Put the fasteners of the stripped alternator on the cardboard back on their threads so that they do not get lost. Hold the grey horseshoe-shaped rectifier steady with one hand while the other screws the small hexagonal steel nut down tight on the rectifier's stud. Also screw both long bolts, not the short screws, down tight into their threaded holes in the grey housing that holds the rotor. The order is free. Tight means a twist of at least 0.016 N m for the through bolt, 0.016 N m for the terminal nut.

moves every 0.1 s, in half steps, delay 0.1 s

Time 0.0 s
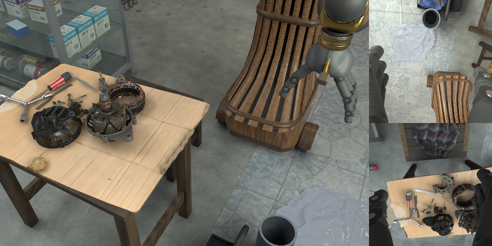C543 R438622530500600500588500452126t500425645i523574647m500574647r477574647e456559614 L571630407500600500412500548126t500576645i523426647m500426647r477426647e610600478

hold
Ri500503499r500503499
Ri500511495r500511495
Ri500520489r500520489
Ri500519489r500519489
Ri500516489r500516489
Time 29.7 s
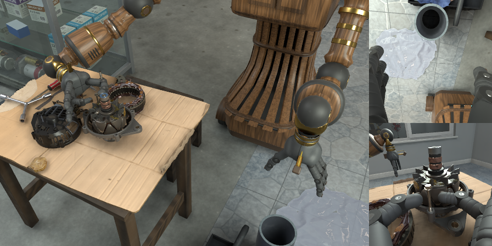C543 R432663454570500429429500430021t500480629i523594637m500518631r477597633e459629535 L571697407500600500412500548126t500576645i523426647m500426647r477426647e610666478

Ri500506495
hold
Ri500504496
hold
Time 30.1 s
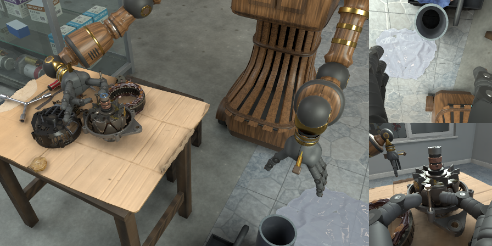C543 R432663454570500429429500430022t500479629i523600631m500519631r477603629e459629535 L571697407500600500412500548126t500576645i523426647m500426647r477426647e610666478

Ri500502498
Ri500504496
R500498500i500504496
R496494500500504500500
R496486502500506500500
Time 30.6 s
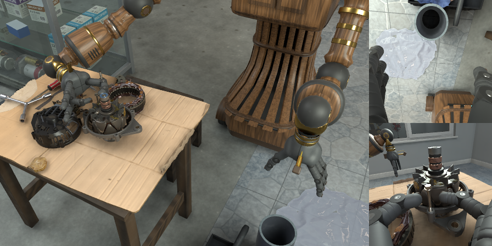C543 R432663454570500429429500430022t500479629i523600631m500519631r477603629e459628535 L571697407500600500412500548126t500576645i523426647m500426647r477426647e610666478

R500482507500508500500
R501480506498508499500
R499476506498510499500
R495470509502514501500i500503497
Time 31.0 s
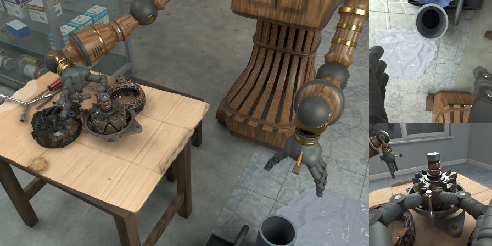C543 R432660454567501425425500433022t500479629i523600632m500519631r477603629e461641546 L571697407500600500412500548126t500576645i523426647m500426647r477426647e610666478

R491472515517508503500t500501500i500502498m500499500
R483476520535500505500
R475476525555500510500
R472476530568506516500
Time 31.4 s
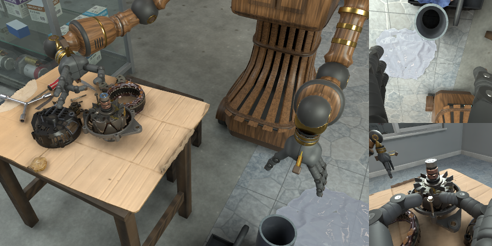C543 R429654457562513423422507438021t500480629i523599633m500519631r477603629e460643555 L571697407500600500412500548126t500576645i523426647m500426647r477426647e610666478

R475482534570516515500i500503498
R477496533572526514500
R478506531568536511500i500504496
R479512530561544512500
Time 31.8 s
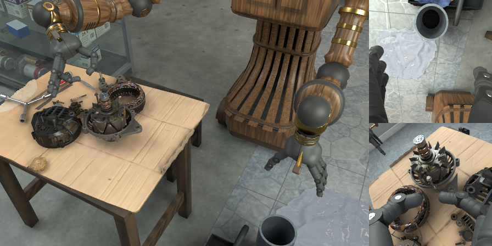C543 R423652464550558436414527457020t500480629i523600632m500518631r477603629e456638558 L571697407500600500412500548126t500576645i523426647m500426647r477426647e610666478

R481518531556550511500
R483520527552556511500
R484522526545562511500
R484526526539566510500
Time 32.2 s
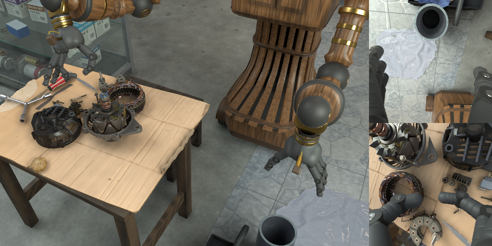C543 R418656471522586454404528506020t500480629i523603629m500518631r477603629e457640558 L571697407500600500412500548126t500576645i523426647m500426647r477426647e610666478

R486530527534568507500
R486530522530570504500
R487534520528572503500
R488538519527572502500
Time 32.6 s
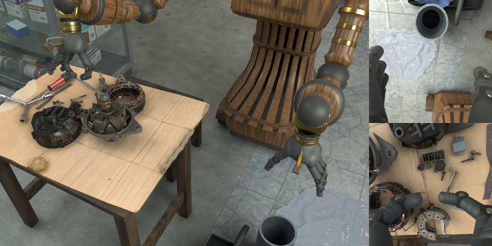C543 R414663477498596474421515559020t500480629i523603629m500518631r477603629e461644555 L571697407500600500412500548126t500576645i523426647m500426647r477426647e610666478

R488544519526572500500
R488544516526570500500
R491538511524560499500
R495528509520546498500
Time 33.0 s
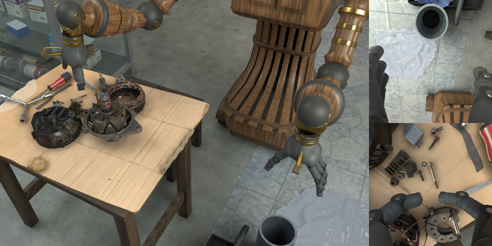C543 R411672482489599497465499593020t500480629i523603629m500518631r477603629e466646546 L571697407500600500412500548126t500576645i523426647m500426647r477426647e610666478

R497514505513526498500
R499504502
R500500500500502500500
hold
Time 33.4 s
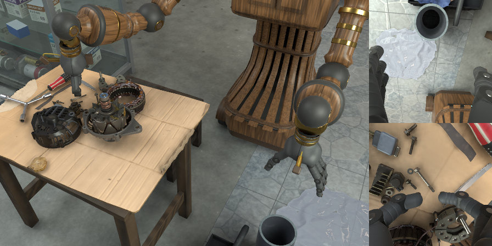C543 R410676483492599510486489598020t500480629i523603629m500518631r477603629e467644541 L571697407500600500412500548126t500576645i523426647m500426647r477426647e610666478

hold
R499512502
R501524503
R501528503
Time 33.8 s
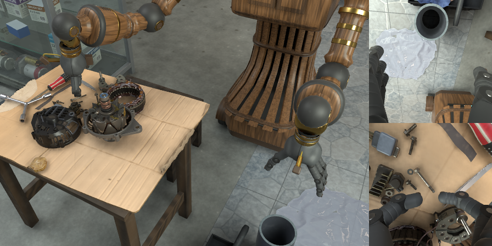C543 R410677484492599509487490599020t500480629i523603629m500518631r477603629e467645541 L571697407500600500412500548126t500576645i523426647m500426647r477426647e610666478

R502526501
R502522501499502502500
R502516501
R500512500500500500500
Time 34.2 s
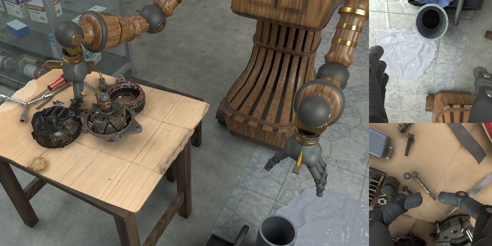C543 R410683484491599509487490599020t500480629i523603629m500518631r477603629e468647542 L571697407500600500412500548126t500576645i523426647m500426647r477426647e610666478

R500510500
R500508500
hold
hold
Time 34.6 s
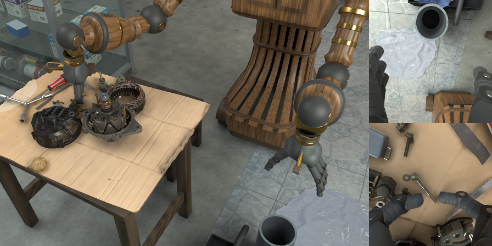C543 R410685484491599509487490599019t500481628i523603629m500518631r477603629e469647542 L571697407500600500412500548126t500576645i523426647m500426647r477426647e610666478

R499500502
R501496503t500502501m500496500
R500492500t500502500i500498502m500495498r500499500
R500490500t500507497i500496504m500488494r500497503
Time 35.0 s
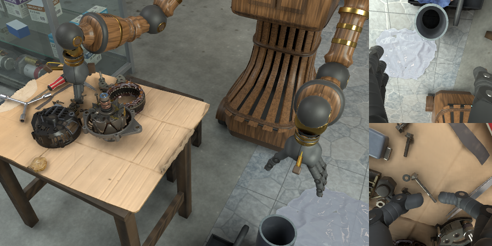C543 R410684484491599509487490599018t500481629i523603629m500517631r477603629e469647543 L571697407500600500412500548126t500576645i523426647m500426647r477426647e610666478

R503492502t500511494i500494505m500483490r500494505
R507498504t500500501i500501499m500502502r500502499
R505502503
R502502501
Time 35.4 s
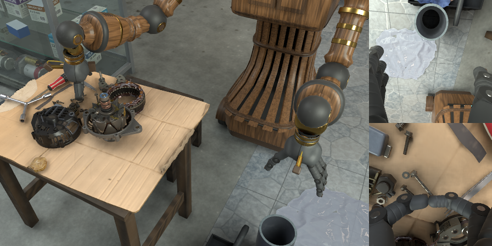C543 R411683484491599509487490599000t500489626i523599632m500505625r477599632e469647543 L571697407500600500412500548126t500576645i523426647m500426647r477426647e610666478

R500504500
R500508500m500502501
R500508500
R500506500
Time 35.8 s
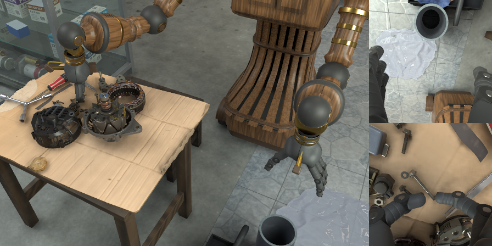C543 R411684484492599509487490599012t500484629i523602629m500514630r477602629e469648543 L571697407500600500412500548126t500576645i523426647m500426647r477426647e610666478

hold
Rt500499501
hold
Rt500498501
Rt500503501m500496500
Rt500504501m500495500
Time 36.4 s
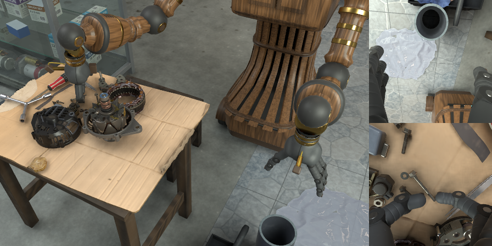C543 R411685484491599509487490599012t500485628i523602629m500514631r477602629e469648543 L571697407500600500412500548126t500576645i523426647m500426647r477426647e610666478

Rt500504501m500495500
Rt500504501m500495500
Rm500495500
Rt500504500m500495500
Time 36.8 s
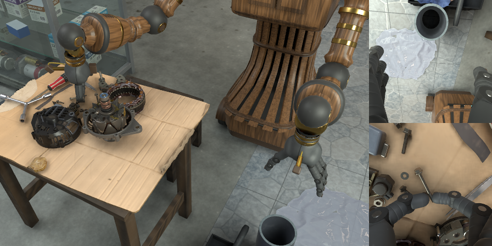C543 R411685484491599509487490599001t500489629i523602629m500509631r477602629e469648543 L571697407500600500412500548126t500576645i523426647m500426647r477426647e610666478

Rt500504500m500500499
Rt500500499m500498498
Rt500501498i500497503m500494496r500497503
Rt500501498i500494505r500494505
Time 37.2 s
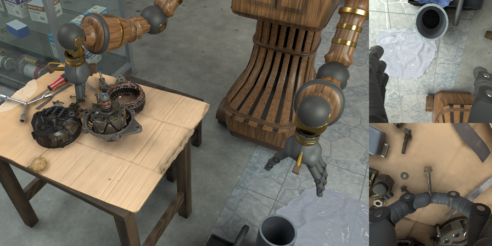C543 R411685484491599509487490599000t500491629i523602629m500508631r477602629e469648543 L571697407500600500412500548126t500576645i523426647m500426647r477426647e610666478

Rr500494505
Ri500494505r500494505
Ri500494505r500494505
R503500502i500493505r500494505
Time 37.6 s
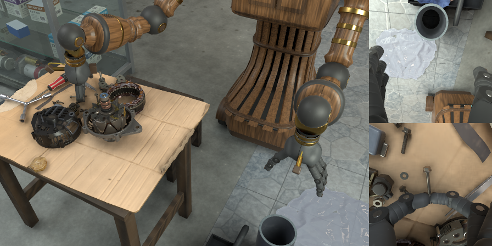C543 R411685484491599509487490599000t500490629i523596635m500507630r477596635e469648543 L571697407500600500412500548126t500576645i523426647m500426647r477426647e610666478

R507500504i500497502r500497502
R511498505
R516496505i500498501r500499500
R514496504i500496502r500497502
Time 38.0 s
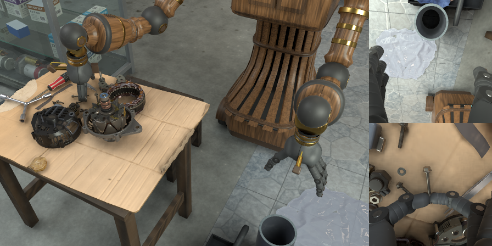C543 R413685485491599509487490599000t500490629i523591638m500507630r477591638e470649544 L571697407500600500412500548126t500576645i523426647m500426647r477426647e610666478

R510498504t500502499i500498502m500496498
R505498503t500501500i500502499m500499500r500501500
Rt500499500i500503498m500501500r500502499
Rt500498500m500502500
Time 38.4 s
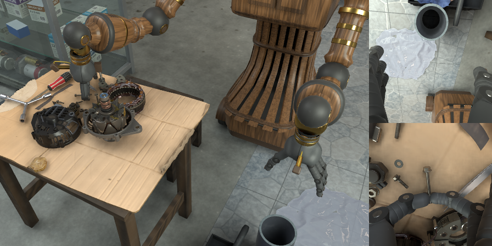C543 R415685486491599509487490599000t500490629i523590639m500507631r477590639e470650546 L571697407500600500412500548126t500576645i523426647m500426647r477426647e610666478

Rt500493500i500504497m500508500r500503497
Rt500493500i500508494m500509500r500504496
Ri500509493r500505496
Ri500507494m500503500
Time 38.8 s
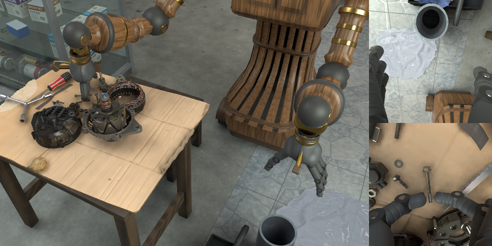C543 R415685486491599509487490599012t500484629i523596635m500514631r477591639e470650546 L571697407500600500412500548126t500576645i523426647m500426647r477426647e610666478

Ri500505496r500512490
hold
hold
R496498500r500503498
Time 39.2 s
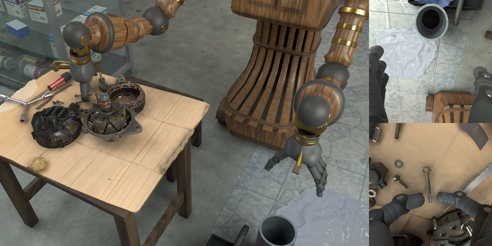C543 R415685486491599509487490599015t500483628i523602629m500516631r477599633e470650546 L571697407500600500412500548126t500576645i523426647m500426647r477426647e610666478

R489498498r500503497
R485496498
R482496498
R480494497
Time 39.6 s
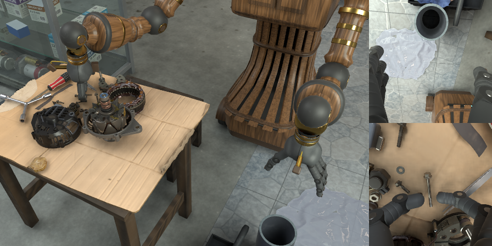C543 R412684485492599509487490599015t500482629i523602630m500516631r477602630e469649545 L571697407500600500412500548126t500576645i523426647m500426647r477426647e610666478

R482496498
R485496498
R488496497
hold
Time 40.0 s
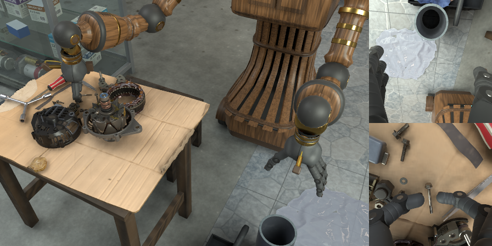C543 R408683485492599509487490599015t500482629i523602630m500516631r477602629e468646543 L571697407500600500412500548126t500576645i523426647m500426647r477426647e610666478

hold
hold
R500504500
R503508499
R504510500
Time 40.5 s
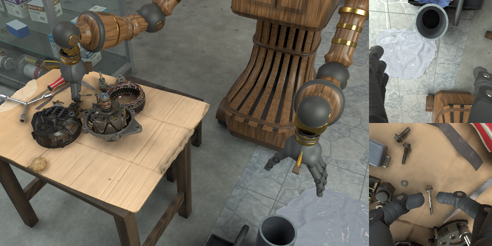C543 R408684485491599509487490599015t500483628i523602630m500516631r477602629e467646542 L571697407500600500412500548126t500576645i523426647m500426647r477426647e610666478

R504512500
R503512502
Rt500499501
Rt500499502
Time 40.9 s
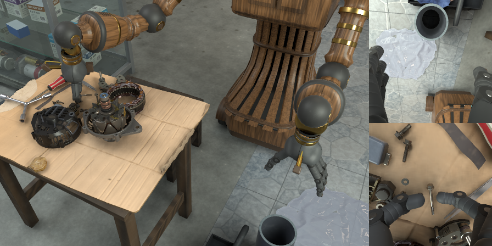C543 R409684485491599508487490599015t500483628i523602630m500516631r477602629e468646543 L571697407500600500412500548126t500576645i523426647m500426647r477426647e610666478

hold
Rt500504501m500496500
Rt500505500m500495500
Rt500505500m500495500
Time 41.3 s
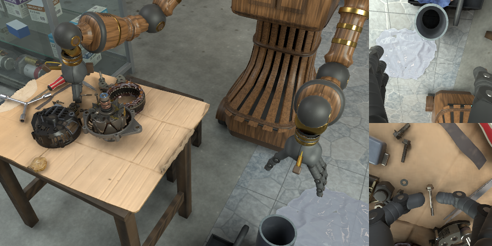C543 R409685485491599509487490599012t500484629i523602630m500514631r477602629e468647543 L571697407500600500412500548126t500576645i523426647m500426647r477426647e610666478

Rt500504500m500495500
Rt500504500m500495500
Rt500503500m500495500
Rt500504500m500495500
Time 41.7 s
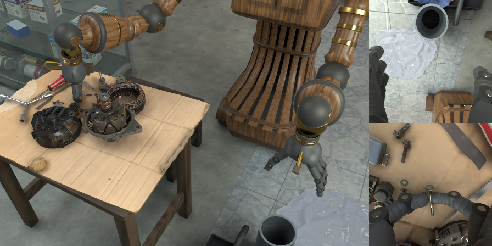C543 R409685485491599509487490599001t500489629i523602630m500508631r477602629e468646543 L571697407500600500412500548126t500576645i523426647m500426647r477426647e610666478

Rt500504500
Rt500500499m500498498
Rt500502498i500498502m500495496r500496503
Ri500494505r500494505
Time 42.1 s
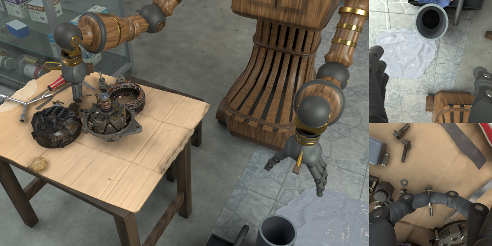C543 R409685485491599509487490599000t500490629i523602630m500506631r477602629e468646543 L571697407500600500412500548126t500576645i523426647m500426647r477426647e610666478

Ri500493506m500494497r500494505
Ri500493505r500494505
R500500500i500494504r500494505
R500496500i500495503r500493504
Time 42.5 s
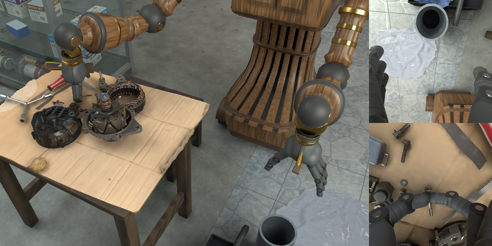C543 R409685485491599509487490599000t500490629i523594636m500506631r477595635e468646543 L571697407500600500412500548126t500576645i523426647m500426647r477426647e610666478

R500490500t500503498i500493504m500495497r500493504
R500484500i500493504r500493504
R499476502i500493504r500495503
R500470500i500495503r500495503
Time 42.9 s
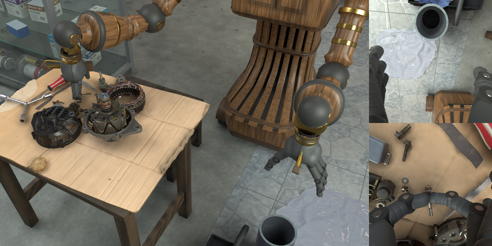C543 R409682485491599509487490599000t500490629i523586641m500506631r477586641e468646542 L571697407500600500412500548126t500576645i523426647m500426647r477426647e610666478

R500470500
R502474501
R502484501
R500494500
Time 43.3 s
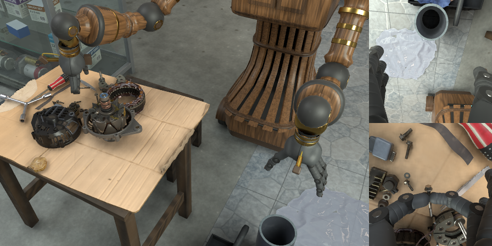C543 R409677485491599509487490599000t500490629i523582643m500506631r477583643e466644542 L571697407500600500412500548126t500576645i523426647m500426647r477426647e610666478

hold
hold
R504492500496494510500t500504498m500494497
R509482501489486521500t500506496i500499500m500491494r500499501
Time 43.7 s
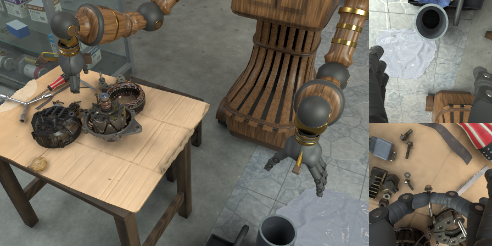C543 R409676485490599509487490599000t500490629i523582643m500506631r477583643e466644542 L571697407500600500412500548126t500576645i523426647m500426647r477426647e610666478

R513470501485476533500i500498501m500490494r500497501
R519460500482468541500t500507496i500497501r500496502
R530450497482462545500
R539446494482458548500
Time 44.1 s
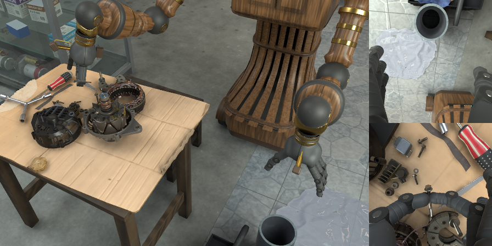C543 R412669484464593492469496595000t500490629i523580644m500506631r477580644e470653553 L571697407500600500412500548126t500576645i523426647m500426647r477426647e610666478

R556442485480452551500i500499501r500499501
R574442475477446552500
R589446466477448549500
R597454461477452542500
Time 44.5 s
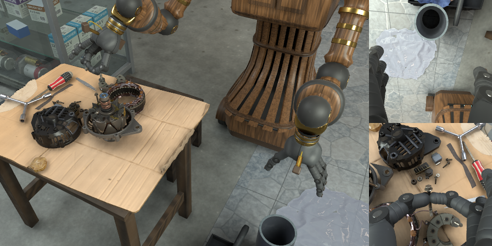C543 R425655479441570460437491578000t500490629i523579645m500506631r477579645e478663568 L571697407500600500412500548126t500576645i523426647m500426647r477426647e610666478

R596462451474460531500
R592472442471468520500
R583488434473478509500
R570504428476486501500
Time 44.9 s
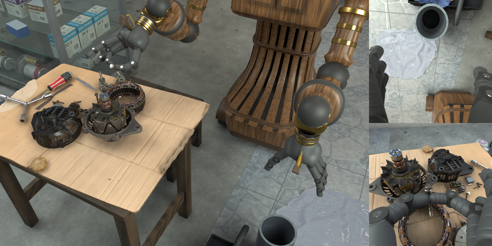C543 R446647467443546432420490560000t500490629i523578645m500506631r477578645e498673571 L571697407500600500412500548126t500576645i523426647m500426647r477426647e610666478

R555518426478490498500
R540528428480492497500
R519534443484496499500
R500538462486498503500
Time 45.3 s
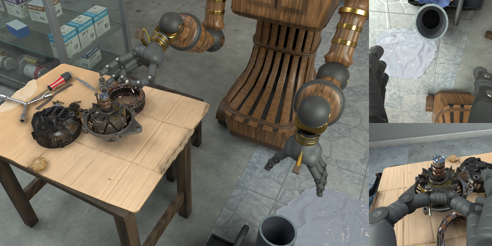C543 R457652451448536422417499555000t500490629i523578645m500506631r477578645e522677560 L571697407500600500412500548126t500576645i523426647m500426647r477426647e610666478

R490534475490498505500
R488526481492500505500
R492514490495500504500
hold
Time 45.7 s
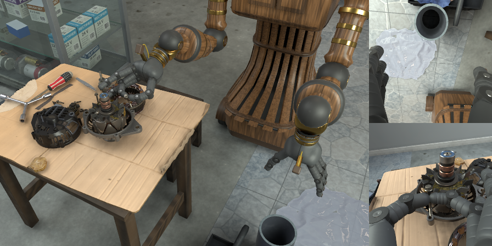C543 R455658445448528420416500555000t500490629i523578645m500506631r477578645e525677560 L571697407500600500412500548126t500576645i523426647m500426647r477426647e610666478

R500500500
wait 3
Rt500508494i500501499m500487492r500501499
Rt500513490i500503499m500480485r500502498
Rt500516487i500502499m500475480r500501499
Ri500499500
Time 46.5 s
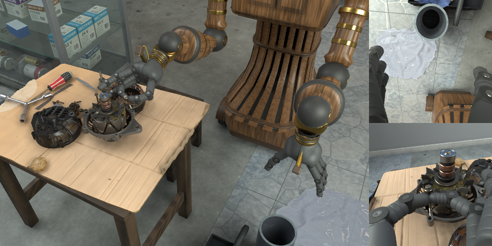C543 R455659445448528419416500555000t500490629i523579645m500506631r477579645e524677560 L571697407500600500412500548126t500576645i523426647m500426647r477426647e610666478

Rt500517487i500499500r500499501
Ri500498501
R502500501
R502504501
R502508501
R503510499
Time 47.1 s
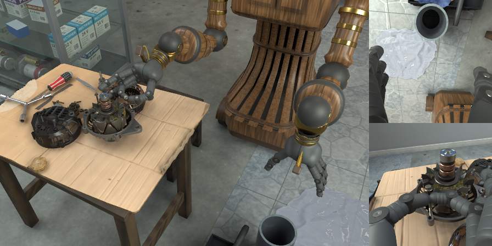C543 R455659445448528419416500555000t500490629i523578645m500506631r477579645e525677561 L571697407500600500412500548126t500576645i523426647m500426647r477426647e610666478

R504508500
R502504501
hold
R500500500
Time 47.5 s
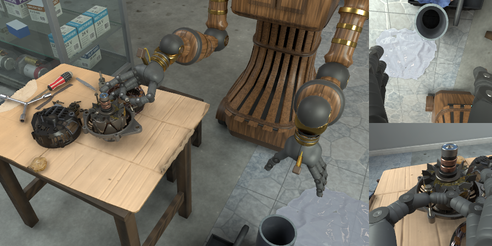C543 R456661445448528419416500555000t500490629i523578645m500506631r477578645e526677561 L571697407500600500412500548126t500576645i523426647m500426647r477426647e610666478

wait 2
R500500500
R501502498
R499504497
hold
R500504500500498500500
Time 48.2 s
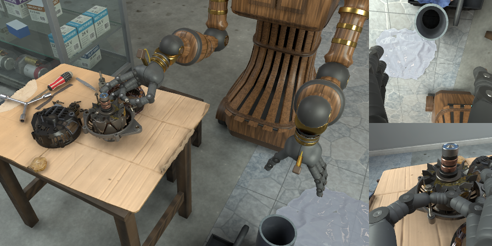C543 R456661445448528419416500555000t500490629i523578645m500506631r477578645e526677561 L571697407500600500412500548126t500576645i523426647m500426647r477426647e610666478

R500504500
hold
hold
R502504501497498501500
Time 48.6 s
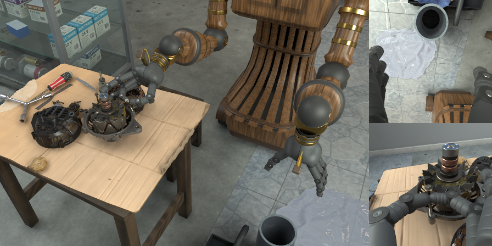C543 R456661445448527419416500554000t500490629i523578645m500506631r477578645e525677561 L571697407500600500412500548126t500576645i523426647m500426647r477426647e610666478

R501504503492496505500
R501504506489494507500
R502502504487492506500
R502502504486492508500
